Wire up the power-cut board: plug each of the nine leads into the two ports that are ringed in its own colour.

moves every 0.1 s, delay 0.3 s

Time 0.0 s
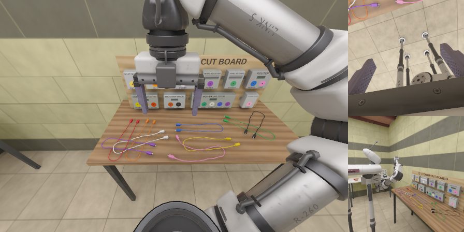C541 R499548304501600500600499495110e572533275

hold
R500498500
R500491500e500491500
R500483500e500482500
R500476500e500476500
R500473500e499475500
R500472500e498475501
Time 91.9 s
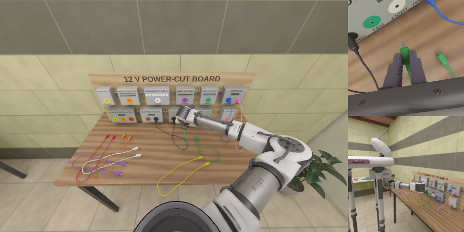C541 R520639382513585551597500476013e579576292

R495508522501488500500e496503509
R498504518501493500500
R499503512
R500499507
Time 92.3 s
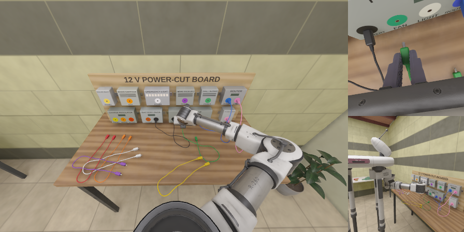C541 R515645390500584554600500500013e577580295

hold
hold
hold
R501501505499500500500
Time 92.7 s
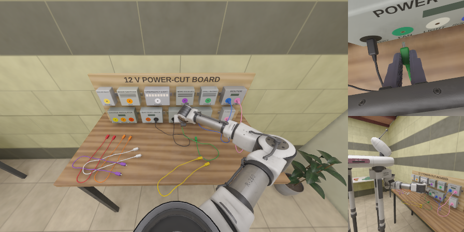C541 R515645394499584554600500502013e576580296

R502501510
R502501512499500500500
R501500510
R500500508
R499500508
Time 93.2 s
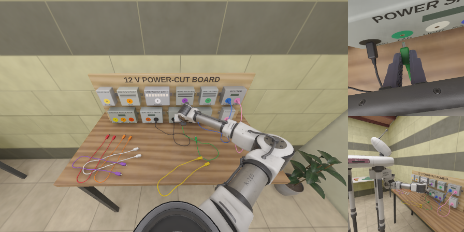C541 R515645396499585553600500502013e574581298

R499499509
R500500510
R500500510
R500500508
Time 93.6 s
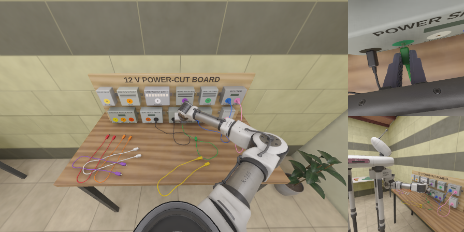C541 R515645400499585552600500502013e573581300

Re498498503
hold
hold
hold
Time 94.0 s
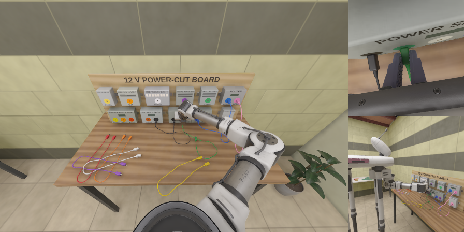C541 R515645401499586551600500502013e572581302

R500500504
R500500501503500500514
hold
R500500501
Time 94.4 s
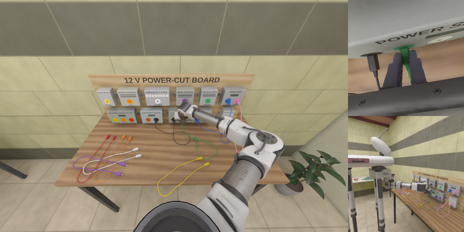C541 R515646401499586551600500502013e572581301

hold
hold
hold
R500499499
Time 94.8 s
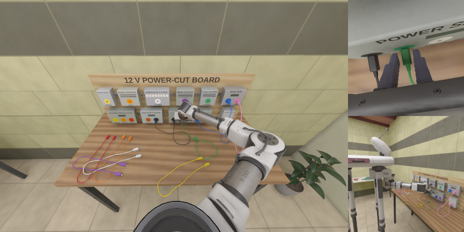C541 R515646401499585553600500502027e573581301

R500496495
R500491490
R501487481
R500486475e512488483
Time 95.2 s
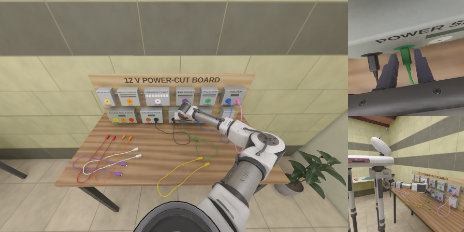C541 R515645400499585553600500502027e573581300

R501492474e510490485
R500498477e510495485
R500501483
R500502489
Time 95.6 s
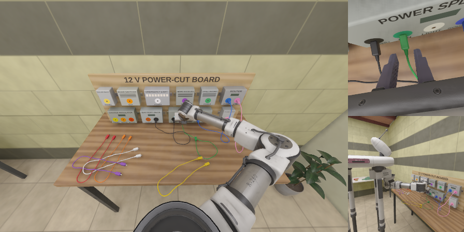C541 R516639391499585553600500502027e577576294

R500500496
hold
hold
B497502500
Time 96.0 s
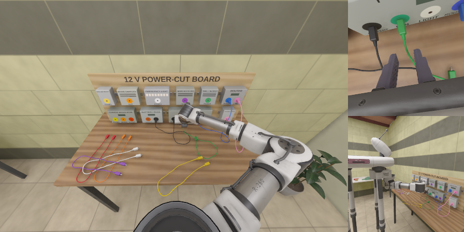C541 R516639386499585553600500502027e579576291

B489510500
B478520500
B469528500
B463533500
B463533500
